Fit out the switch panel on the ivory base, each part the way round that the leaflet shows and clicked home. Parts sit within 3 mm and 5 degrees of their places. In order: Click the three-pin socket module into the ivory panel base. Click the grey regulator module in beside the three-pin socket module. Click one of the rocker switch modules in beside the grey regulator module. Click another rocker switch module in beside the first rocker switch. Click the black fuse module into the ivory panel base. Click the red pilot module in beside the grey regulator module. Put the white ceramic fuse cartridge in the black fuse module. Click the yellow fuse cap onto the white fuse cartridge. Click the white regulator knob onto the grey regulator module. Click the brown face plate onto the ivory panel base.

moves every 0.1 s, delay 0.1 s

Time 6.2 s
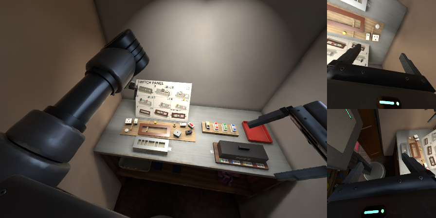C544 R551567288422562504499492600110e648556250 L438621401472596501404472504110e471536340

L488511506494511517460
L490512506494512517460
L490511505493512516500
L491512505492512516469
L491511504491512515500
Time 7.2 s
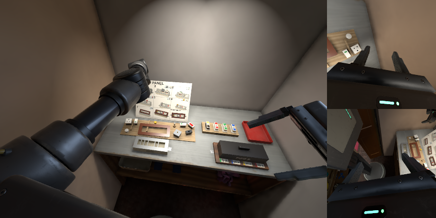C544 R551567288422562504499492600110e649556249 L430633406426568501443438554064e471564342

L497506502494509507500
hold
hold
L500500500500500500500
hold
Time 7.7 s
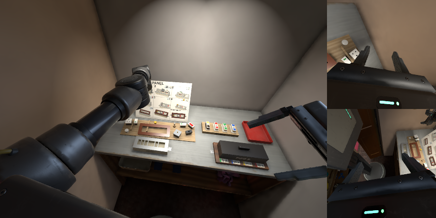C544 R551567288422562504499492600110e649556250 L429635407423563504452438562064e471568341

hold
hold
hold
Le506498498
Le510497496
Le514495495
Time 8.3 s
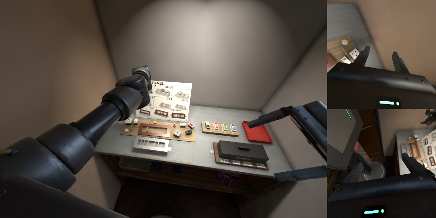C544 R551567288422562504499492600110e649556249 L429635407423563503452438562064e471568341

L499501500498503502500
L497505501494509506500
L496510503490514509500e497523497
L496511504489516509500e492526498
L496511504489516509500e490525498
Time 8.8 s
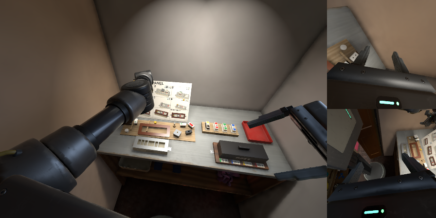C544 R551567288422562504499492600110e648556250 L427638408418556509468441574064e473573339

L497511503489516508500e493523498
L498511503489516508500e492522497
L498510503490517507500e494523495
L498511502490517507500e501527490
L498511502489517507500
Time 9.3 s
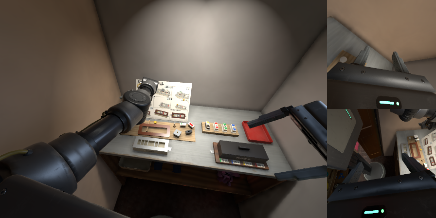C544 R551567288422562504499492600110e648556250 L426642409416549522496452588064e470582337

L499511503489517506500
L500509504490518505500
L502510504490519505500e506545470
L501510504491519505500e495545472
L500511504491519504500e480545476
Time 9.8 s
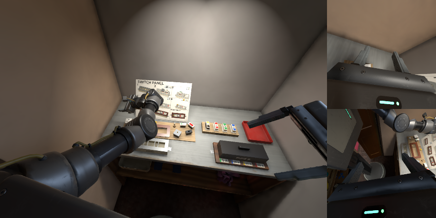C544 R551567288422562504499492600110e648556250 L426648411421546540530472591064e474605324

L500511504491520503500e468545478
L502513504490520503500e458541481
L503513503491520503500e452535484
L502514503491520502500e449530486
L502514502491520501500e450525486
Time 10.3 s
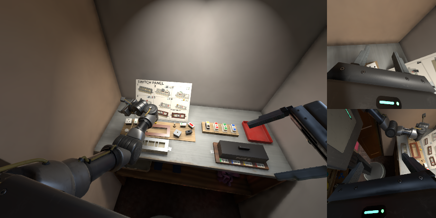C544 R551567288422562504499492600110e649556249 L427654412433549555557486581064e459621316

L502514502491520501500e453521486
L502512503492520501500e454517485
L501512503493521500500e452514485
L501512503493521500500e451511484
L501513502493521499500e453508483
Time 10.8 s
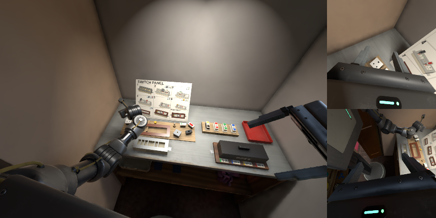C544 R551567288422562504499492600110e648556249 L428661413453557567581498559064e436631310

L502513502493521499500e457506483
L502513502494521498500e464505483
L503513503495521498500e473505485
L503513503495520497500e480503487
L502514502495519497500e484501492
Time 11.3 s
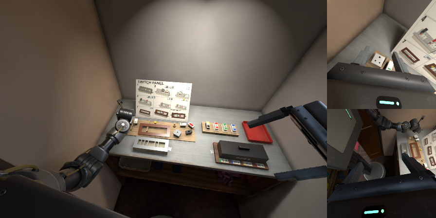C544 R551567288422562504499492600110e649556250 L430669413478566572596503528064e418634302

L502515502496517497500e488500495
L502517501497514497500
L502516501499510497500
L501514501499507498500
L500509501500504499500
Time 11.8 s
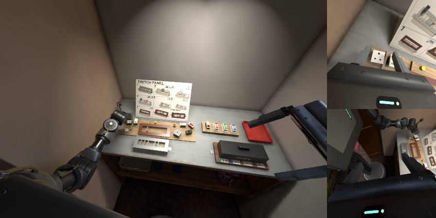C544 R551567288422562504499492600110e649556250 L431677413497571571600500504064e413634299

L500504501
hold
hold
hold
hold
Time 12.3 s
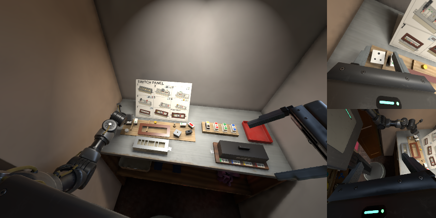C544 R551567288422562504499492600110e649556250 L431679413499571571600500502064e412634299

hold
hold
L498502498
L497506496
L496511495
L496515496
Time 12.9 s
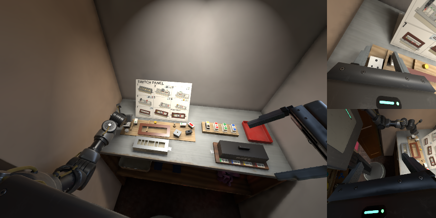C544 R551567288422562504499492600110e649556250 L430681412499571571600500502064e412634298

L498518497
L499518498500500500460
L500512499500500500460
L500506500500500500460
L500502500500500500460
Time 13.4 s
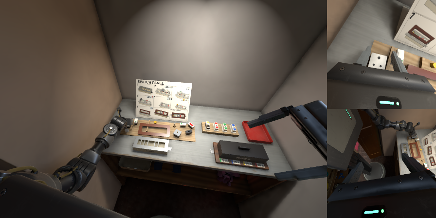C544 R551567288422562504499492600110e649556249 L430687412499570571600500502050e412634298

L500501500500500500460
L500501500500500500490
L500501500499500500490
L500501500499500500490
hold
hold
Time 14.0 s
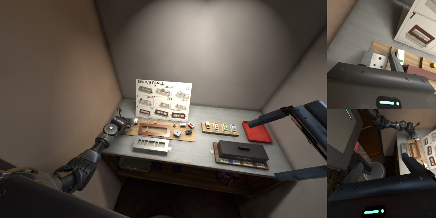C544 R551567288422562504499492600110e648556250 L430687412499571571600500502044e412634299

hold
L501491499e501501497
L504480497e499502495
L514471490500501500500e498505489
L525470480500502500500e499507484
L536473472501503500500e502509480
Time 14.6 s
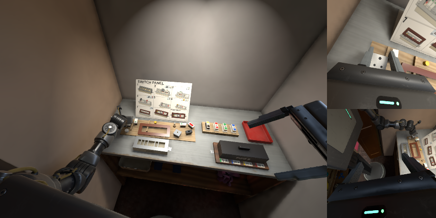C544 R551567288422562504499492600110e649556249 L435678408500571570600500500044e412636294

L542479468501504500500e503509480
L545486466500504500500e504509482
L547490465500504500500e498504489
L547493464500503500500e492500495
L546495465500503500500
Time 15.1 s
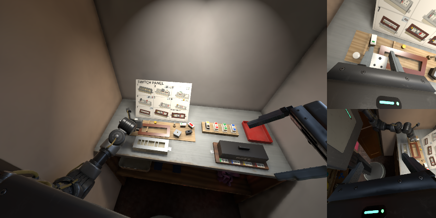C544 R551567288422562504499492600110e648556250 L454672393503571571600500495044e412639288

L546497464500504500500
L548498464500504500500e497494514
L547500465500504500500e498489523
L547503465499504500500
L544506466499503500500
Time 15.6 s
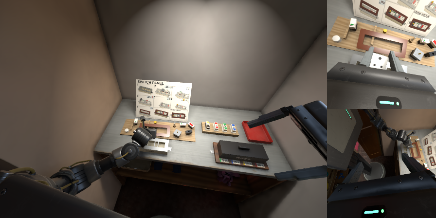C544 R551567288422562504499492600110e648556250 L477670375508570571599500489044e409637292

L543508467499503500500e518488532
L535510473
L525512481500502501500
L514513488
L506512494
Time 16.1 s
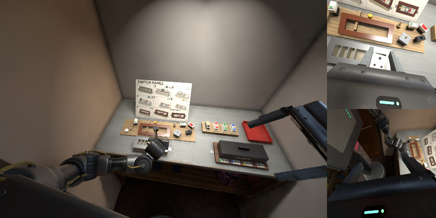C544 R551567288422562504499492600110e648556249 L493675362510571570599501485044e417632305

L500508498
hold
hold
hold
hold
L500498504500498499500
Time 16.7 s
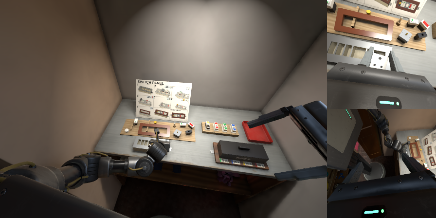C544 R551567288422562504499492600110e648556250 L494678361510571570599501485044e419633303

L500497508500496499500
L501498512499495499500
L501499513499494500500
L501501511499495500500
L501500509500496500500
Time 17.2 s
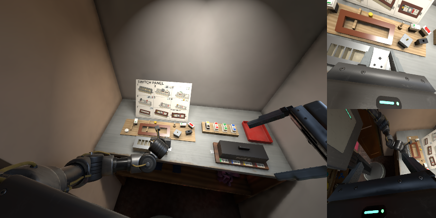C544 R551567288422562504499492600110e648556249 L494677366505571570600500493044e423633304

L500501505
hold
hold
hold
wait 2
L500500499501499500500
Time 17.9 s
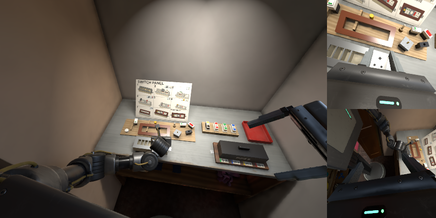C544 R551567288422562504499492600110e649556250 L494677368504571570600499494044e424633304

L499502499
L499504499
L500505500
L500505500
L500506500
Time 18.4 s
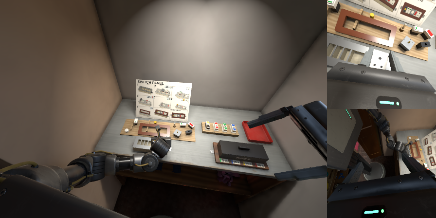C544 R551567288422562504499492600110e649556250 L494679367504571571600500495044e424633304

L500506499
L500506499
L500506500
L500505500
hold
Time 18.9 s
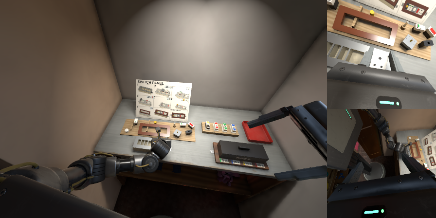C544 R551567288422562504499492600110e649556250 L494682367504571571600500495044e425634303

hold
hold
L500500500500500500514
hold
hold
hold
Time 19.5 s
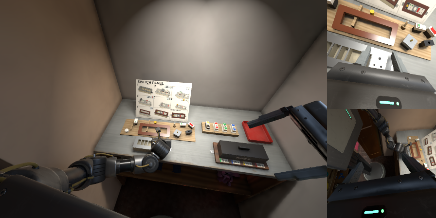C544 R551567288422562504499492600110e649556250 L494683367504571571600500495058e425635302

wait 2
L499500497500502500500
L498501492500504500500
L498502488500506500500
L498503487500507500500
L498502489500506500500e490503492
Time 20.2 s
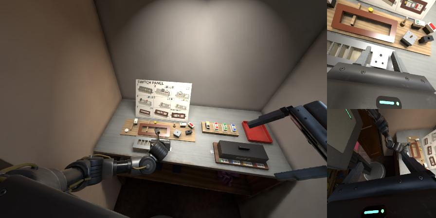C544 R551567288422562504499492600110e648556250 L494683364508571570599500490058e422635301

L498501493
L499501496
L500501499500501500500
hold
hold
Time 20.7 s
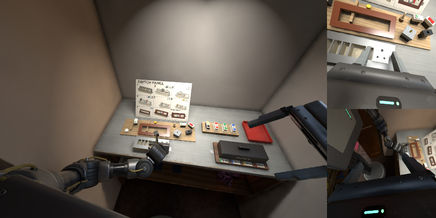C544 R551567288422562504499492600110e648556250 L493684362511571570599500485058e418636299

L500499500500500500460
L500499500500500500460
L500500500500500500460
L500500500500500500460
L499500500500499500490
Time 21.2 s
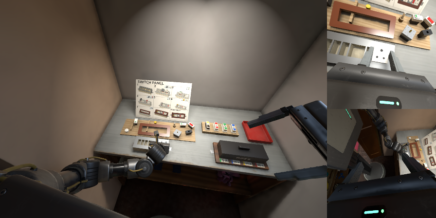C544 R551567288422562504499492600110e648556250 L493683362511571570599500485044e418636299

L499500500500500500490
L499500500500500500490
hold
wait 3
L499502500
L499504500
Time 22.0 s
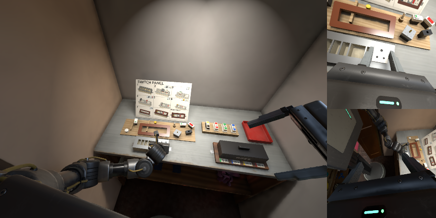C544 R551567288422562504499492600110e648556250 L493683362511571570599500485044e418636299

L499506500
L499509500
L499511500
L499513500
L499515500
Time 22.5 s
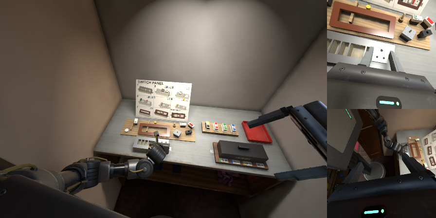C543 R551567288422562504499492600110e648556250 L494684363511569571599500485044e419636300

L499518500
L500502502499500500500
L499501501498500501500
hold
hold
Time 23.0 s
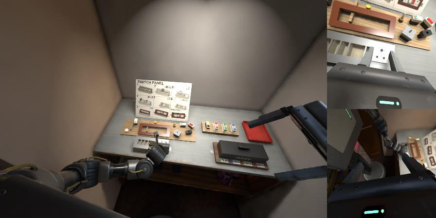C544 R551567288422562504499492600110e648556249 L493684361511570571599499485044e418635299

hold
hold
L499500500499500501500
hold
hold
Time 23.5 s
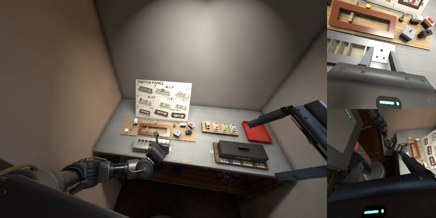C544 R551567288422562504499492600110e648556249 L493684361511570570599499485044e418636299

hold
L499499500499500501520
hold
hold
hold
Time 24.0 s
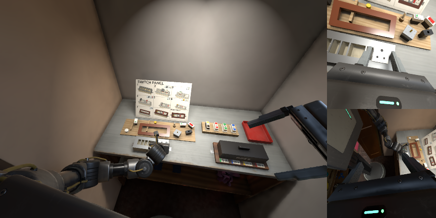C544 R551567288422562504499492600110e648556249 L493684362511571570599500485064e418636299

L500500500
hold
hold
L500491500
L500480501
L502467507
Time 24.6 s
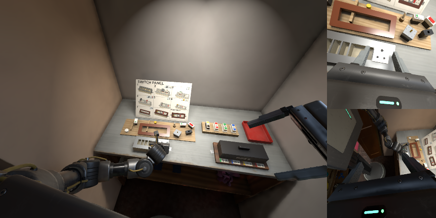C544 R551567288422562504499492600110e648556250 L493683362511571570599500485064e418635299

L504462515
L508463527e510495511
L510471535e517502501
L510481535e521506496
L508489530e520505496
